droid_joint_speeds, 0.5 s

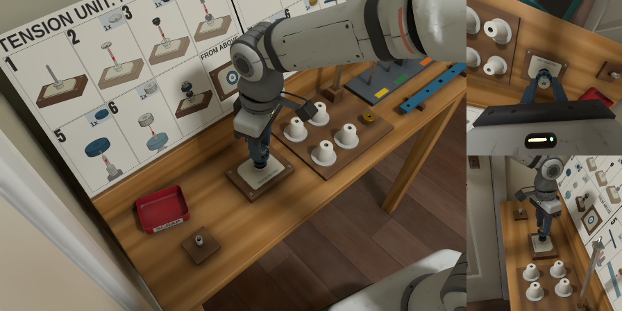R joints -24 10 114 0 56 166, 457 175 99, -1 0 -100, -61 80 1, 31. Torso joints 323. Camera 53 379 676, 56 -21 -80, -41 -91 -6

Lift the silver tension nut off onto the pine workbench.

[0.00, 0.00, 0.00, 0.00, 0.00, -0.24, 0.88, 0.000]
